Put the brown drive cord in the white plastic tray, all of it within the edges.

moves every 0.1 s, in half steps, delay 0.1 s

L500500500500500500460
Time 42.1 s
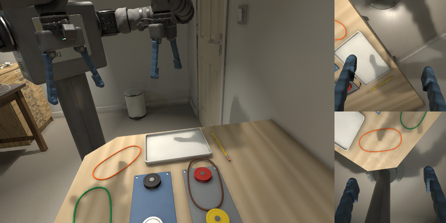C527 R433546376500600500437500422124e366486327 L496550425500600500564500577124e520500503

L500504493500494500460
L502510480498484501460
L505520459499470503500
L507530439498454504460
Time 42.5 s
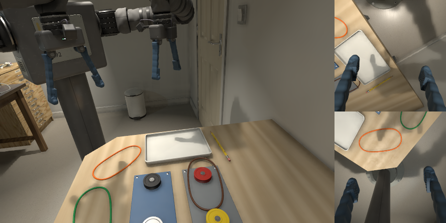C527 R433546376500600500437500422124e366486327 L496551423500600500559500580103e520501502

L508540419497438507460
L510548404495426508460
L512552395495418508466
L512556391494416506500e482566419
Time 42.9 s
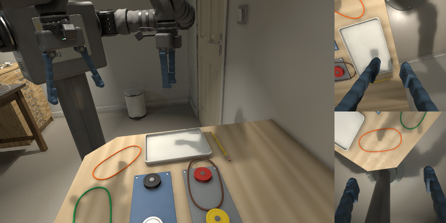C527 R433546376500600500437500422124e366486327 L497559407496600498520503598023e519509489

L512556391494414506500
L513556390493414507500
L513554390493414507500
L512556388493414507500
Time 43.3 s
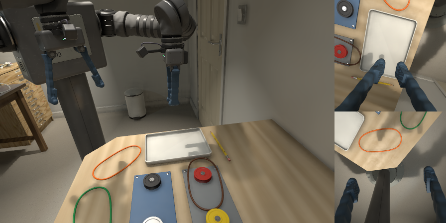C527 R433546376500600500437500422124e366486327 L499567391494600493476505597021e516517478

L512556388494414506500
L512556388494414506500e457536421
L513554390494414506500e455522422
L513554390493414504500e454510423
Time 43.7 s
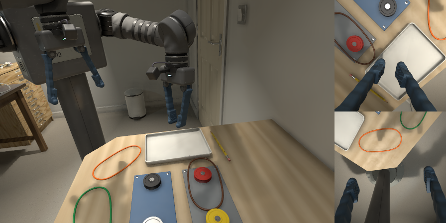C527 R433546376500600500437500422124e366486327 L501577372494599488432504573021e509525464

L515554389493414504500e446510418
L515554389492416505500e438506414
L514550394492420505500e431504413
L513546404493428504500
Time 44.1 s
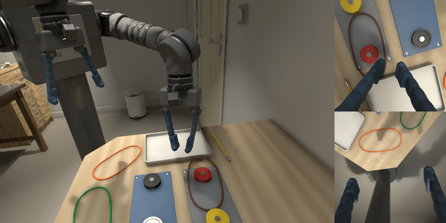C527 R433546376500600500437500422124e366486327 L503586353497599483405502531021e499526449

L511536424495440503500
L507526444496456500500e446490444
L506516465496472500500
hold
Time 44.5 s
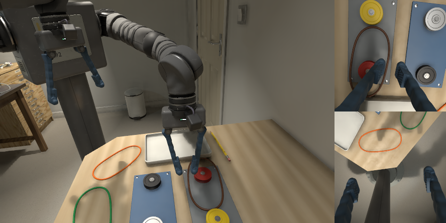C527 R433546376500600500437500422124e366486327 L504592341500598481400499498021e487525435

hold
hold
hold
hold
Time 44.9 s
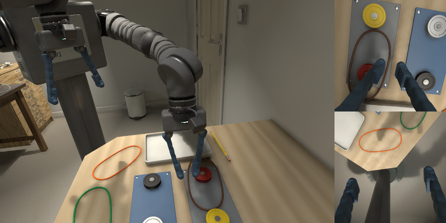C527 R433546376500600500437500422124e366486327 L505593339501598480400500494021e485525434

hold
L501512502502502499500
L500526504502506499500
L500540507503510501500
L504546510503514501500
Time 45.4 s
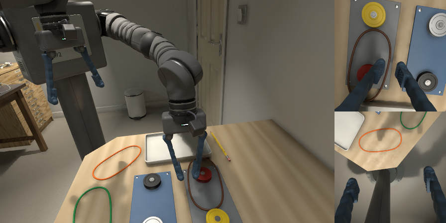C527 R433546376500600500437500422124e366486327 L505595340501598481400500496021e485525433

L503544508
L500540504
L498532501
L500526500
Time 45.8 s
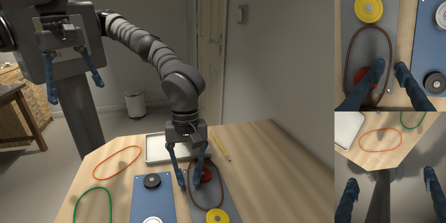C527 R433546376500600500437500422124e366486327 L505603341499598482400500501021e482528432

L500518500
hold
hold
hold
L500506500
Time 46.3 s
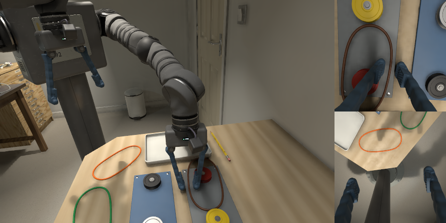C527 R433546376500600500437500422124e366486327 L505605341500598482400500501021e481529432

L500506500500500500479
hold
hold
hold
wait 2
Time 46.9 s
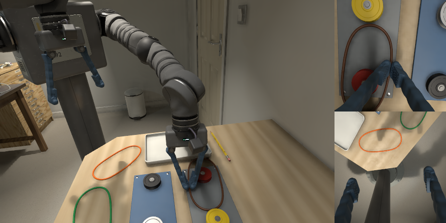C527 R433546376500600500437500422124e366486327 L505606341500598482400500501000e481529432

L500500500
L501492502
L504480502
L510462505499500498500
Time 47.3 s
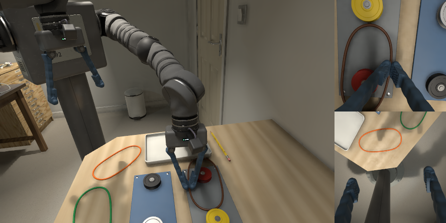C527 R433546376500600500437500422124e366486327 L505605341500598482400500501000e481529432

L517448508
L527440513497500499500
L533438519
L543444527
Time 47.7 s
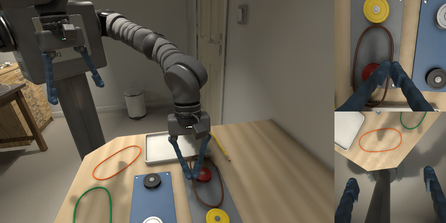C527 R433546376500600500437500422124e366486327 L509596343501598481400501501000e486527435

L548450531503500501500
L549456533
L544464529504500502500
L537472524
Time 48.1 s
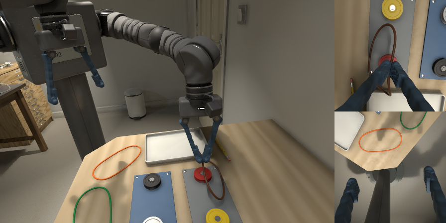C527 R433546376500600500437500422124e366486327 L517588348501598481400501501000e493522440

L525480517
L515488509
hold
hold
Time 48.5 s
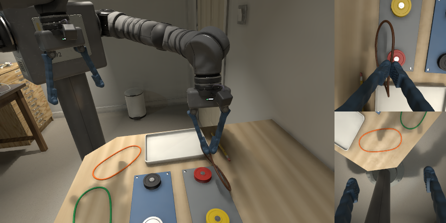C527 R433546376500600500437500422124e366486327 L521585350500598482400500501000e495519442

hold
hold
hold
hold
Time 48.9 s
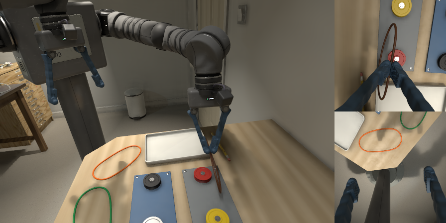C527 R433546376500600500437500422124e366486327 L521585350500598482400500501000e495519441

hold
hold
hold
hold
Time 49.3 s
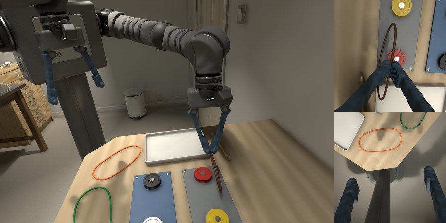C527 R433546376500600500437500422124e366486327 L521585350500598482400500501000e495519441

hold
hold
hold
hold
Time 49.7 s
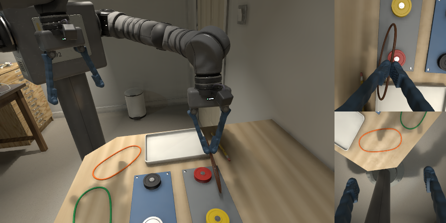C527 R433546376500600500437500422124e366486327 L521585350500598482400500501000e495519441

hold
hold
hold
hold
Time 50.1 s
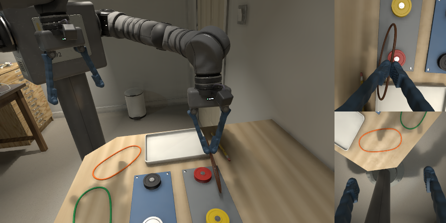C527 R433546376500600500437500422124e366486327 L521585350500598482400500501000e495519441

hold
hold
L502488503
L506476506
